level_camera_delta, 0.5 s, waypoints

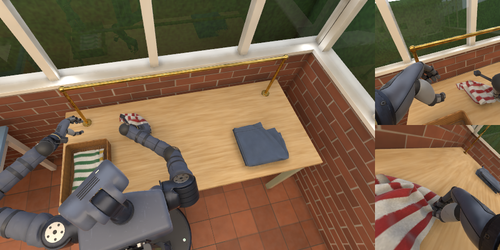R -243 1256 655, -3 100 8, 86 -1 51, 0, tips 14 39 125, 21 51 126, 4 50 126, -13 47 122, -27 49 109. L -540 1001 551, 42 80 43, 21 37 -90, 40, tips 15 -19 124, 21 -74 125, 4 -75 125, -12 -75 121, -28 -78 110. Base. Camera 1273, 3 87 50, 100 -3 0

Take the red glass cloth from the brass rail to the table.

R508375487514448488500t503524491i499486494m500492496r500500500l500500500 L500500500t500500500i500500500m500500500r500500500l500500500 B500500500
